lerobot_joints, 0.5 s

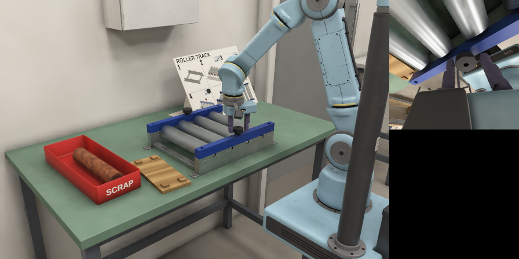R joints -7 13 13 126 -18 48 34, 413 113 114, 1 -1 -100, -38 -93 1, 45. Torso joints 478. Base. Camera -399 951 589, 71 -59 -38, -64 -77 -1
{"j1.pos": -7.2, "j2.pos": 13.4, "j3.pos": 12.6, "j4.pos": 126.0, "j5.pos": -18.2, "j6.pos": 47.7, "j7.pos": 33.6, "grip.pos": 62, "t1.pos": 478.2, "forward.pos": 0.0, "left.pos": 0.0, "turn_left.pos": 0.0}

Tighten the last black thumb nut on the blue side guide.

{"j1.pos": 5.1, "j2.pos": 12.0, "j3.pos": 26.9, "j4.pos": 129.7, "j5.pos": -21.9, "j6.pos": 46.4, "j7.pos": -22.4, "grip.pos": 62, "t1.pos": 479.2, "forward.pos": 0.0, "left.pos": 0.2, "turn_left.pos": 0.0}
